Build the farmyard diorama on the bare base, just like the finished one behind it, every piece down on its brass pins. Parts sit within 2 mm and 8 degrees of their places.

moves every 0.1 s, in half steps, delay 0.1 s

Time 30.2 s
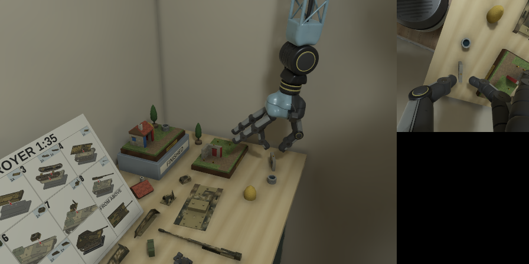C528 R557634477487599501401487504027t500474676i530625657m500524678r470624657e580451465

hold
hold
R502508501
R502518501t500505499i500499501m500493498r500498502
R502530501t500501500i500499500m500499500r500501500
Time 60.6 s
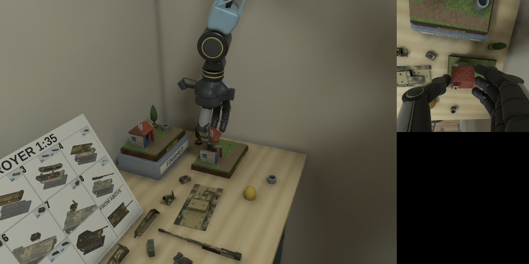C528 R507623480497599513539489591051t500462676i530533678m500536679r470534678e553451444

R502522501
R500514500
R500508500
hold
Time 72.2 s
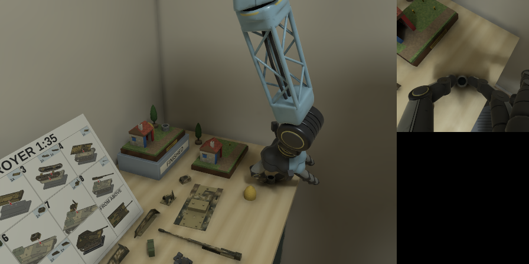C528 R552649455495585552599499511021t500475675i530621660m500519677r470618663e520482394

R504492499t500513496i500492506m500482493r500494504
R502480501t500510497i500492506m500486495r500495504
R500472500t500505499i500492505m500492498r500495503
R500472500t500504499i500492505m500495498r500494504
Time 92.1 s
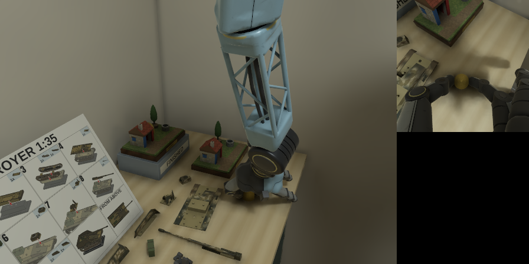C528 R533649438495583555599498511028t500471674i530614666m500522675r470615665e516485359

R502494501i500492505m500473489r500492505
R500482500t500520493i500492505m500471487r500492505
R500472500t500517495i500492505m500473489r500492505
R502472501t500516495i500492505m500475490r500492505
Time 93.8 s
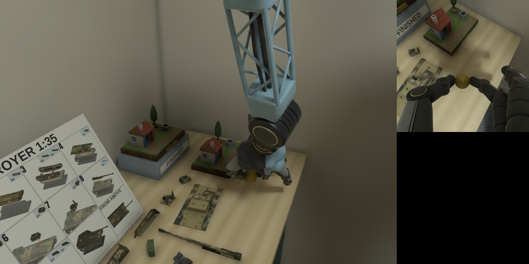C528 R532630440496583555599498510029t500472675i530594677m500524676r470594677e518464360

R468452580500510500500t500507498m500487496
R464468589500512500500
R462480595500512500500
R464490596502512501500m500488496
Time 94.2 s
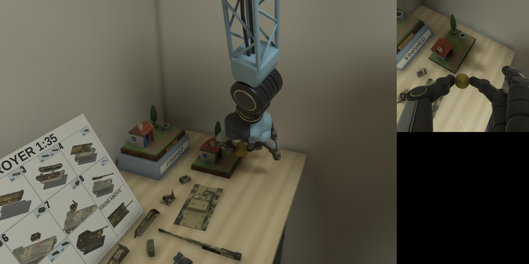C528 R526621458501584555600498502029t500471675i530595676m500524676r470594677e519460369

R464496596502512501500
R462502595500512500500t500509498m500486496
R464510596500512500500t500507498m500488496
R465522592502512501500t500510497m500485495
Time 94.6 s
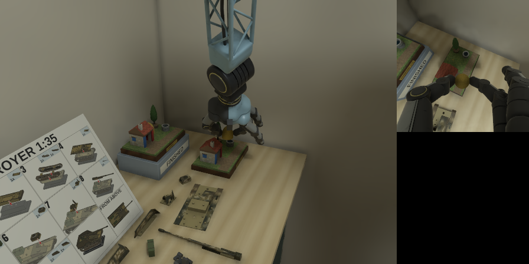C528 R518620479506584555600497492029t500471675i530595677m500523677r470594677e518469376

R468540580502510501500t500512496m500482493e494584536
R475556566502508501500t500514496m500479492
R486560540t500515495m500477491
R496552513t500517494m500474489
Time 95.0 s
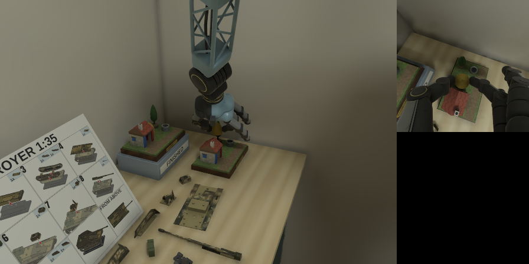C528 R512630495511583554599497485028t500472675i530595677m500523676r470594677e517487382

R500536500t500518494m500473489
R501524498t500515495i500499500m500477491
R500514500t500509498i500498500m500485495r500498500
R502508501t500506499m500490497
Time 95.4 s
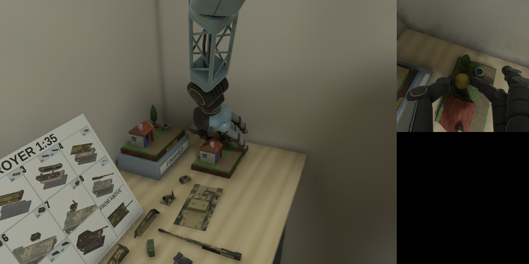C528 R511637496510583555599497485028t500472675i530594677m500523676r470594677e517493383

Rr500500499
R500502500i500501500
hold
hold
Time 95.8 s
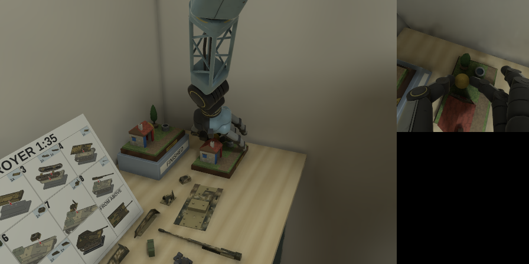C528 R511638496510583555599497485029t500471676i530594677m500523677r470593676e517494383

hold
R501504498498500499500t500506498m500491497r500501500
R501510498
R502512499
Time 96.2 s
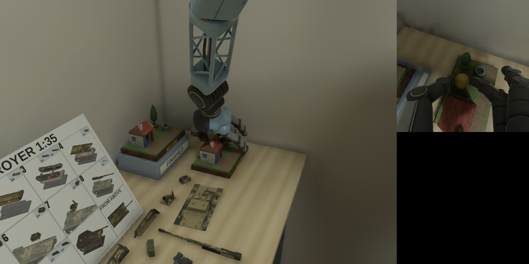C528 R511639496511583554599497485029t500471676i530594677m500523677r470594676e517494384

R501510498
R500508500499500502500t500507498
R500508500t500509498m500489497
R502508501
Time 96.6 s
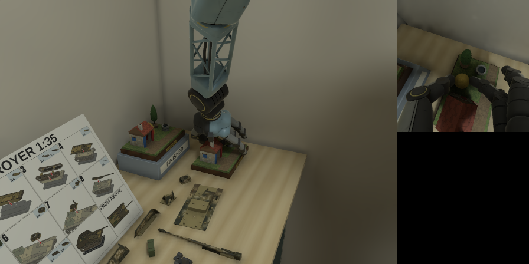C528 R511641496510584554599498485029t500471676i530594677m500523677r470594676e518495384

R502510501
R500510500
R500508500t500507498
R501506498t500508498m500487496
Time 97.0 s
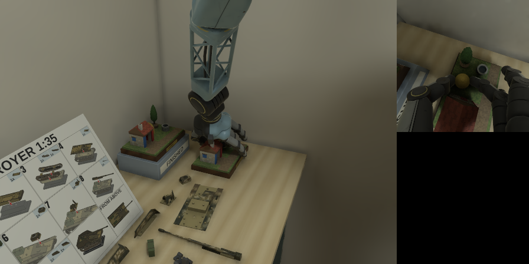C528 R511643496510583554599498485029t500472676i530594677m500524677r470596676e518497385

Rt500509498i500501500m500485495
Rt500510497m500483494
Rt500511496m500481493
Rt500512496m500480492
hold
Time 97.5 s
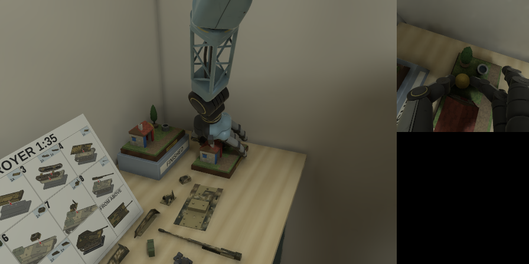C528 R511643496510583554599498485028t500472675i530595677m500523677r470596675e518497385

Rt500509498m500485495
Rt500503499m500495498r500499500
Rt500499500m500501500r500500501
Rr500500501
Rt500499500r500499500
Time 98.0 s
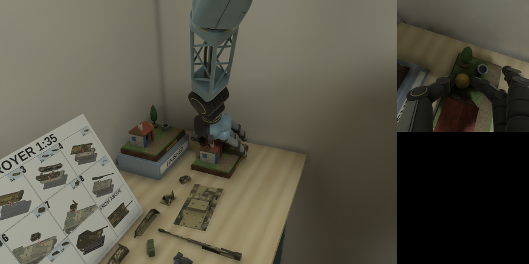C528 R511643496510583554599498485031t500471675i530595677m500525677r470597675e518497385

Rt500498500m500501500r500501499
Rt500496500m500502500r500500499
Rt500494500m500504500r500499500
Rt500493501m500503500
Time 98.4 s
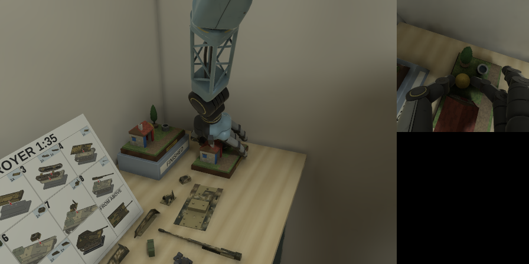C528 R511643496510583554599498485033t500470675i530595677m500527677r470597675e518497385

Rt500493501
R500502500
R501488502t500500501
R500472500t500499500i500508496m500503500r500505498
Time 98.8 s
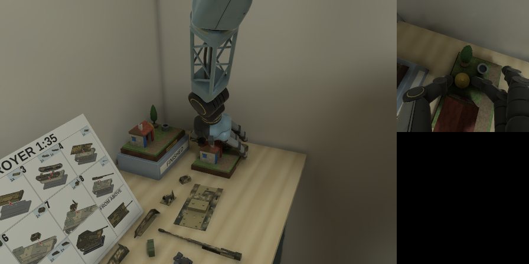C528 R511644495510584554599498485042t500464675i530595677m500529677r470597675e518497385

R500450500t500496500i500517491m500508501r500514493
R503432497t500494500i500517490m500509501r500521488
R517422486i500514491r500519487
R532424470r500514490
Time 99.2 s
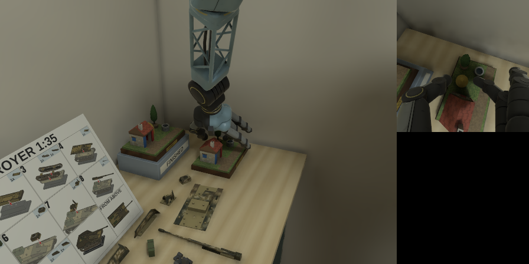C528 R512632495510583554599498486053t500461676i530611668m500537678r470613666e518483383

R542438456i500507494
R545454453r500504496
R538470461i500505496r500502498
R529480473i500507495
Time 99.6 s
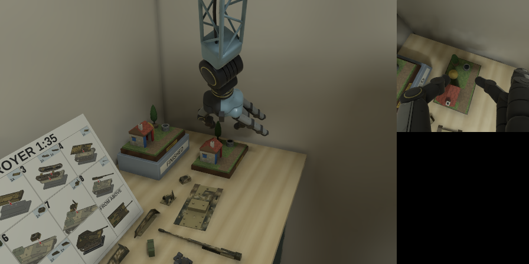C528 R521619486509584554599498486056t500459676i530614666m500538678r470623658e519468380

R517490484i500506495
R508496494i500506495
Ri500506495
hold
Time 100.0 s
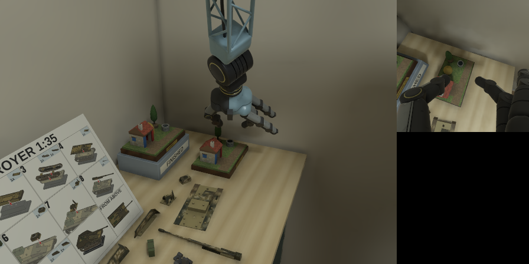C528 R524617483510584554599498485056t500459676i530622660m500538678r470625657e519465379

R500500500
hold
hold
hold
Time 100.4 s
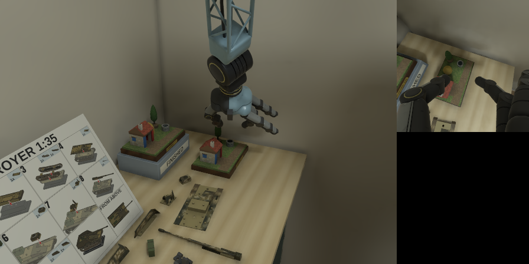C528 R524618483510584554599498485056t500459676i530624658m500538678r470625657e519466378

hold
hold
hold
hold
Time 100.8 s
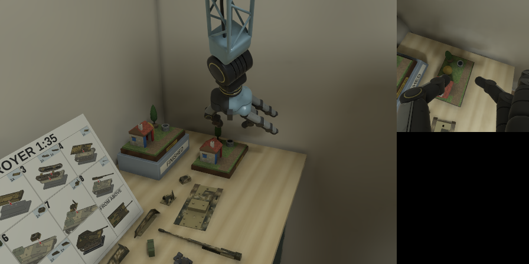C528 R524618483510584554599498485056t500459676i530624658m500538678r470625657e519466378

hold
hold
hold
hold
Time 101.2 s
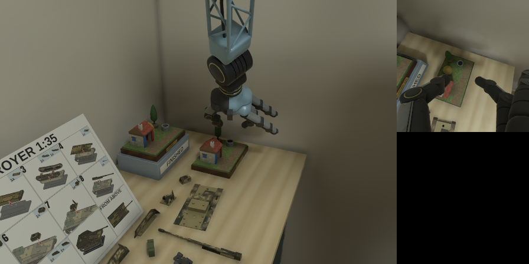C528 R524618483510584554599498485056t500459676i530624658m500538678r470625657e519466378

done
